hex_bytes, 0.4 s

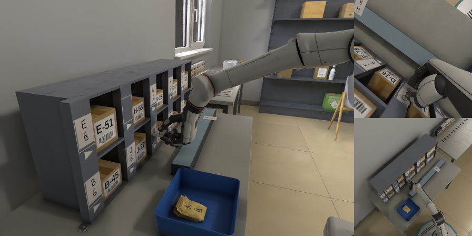R -49 373 800, -83 41 37, 44 90 -1, 13, tips 22 50 176, 34 83 178, 8 84 177, -15 57 94, -30 55 84. Base. Camera 485, 0 36 93, 100 -1 0

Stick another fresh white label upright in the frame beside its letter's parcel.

7FF8287FC7627FC805FFF80086280B80278780380B78480C80D7F380D80080D80D800800800
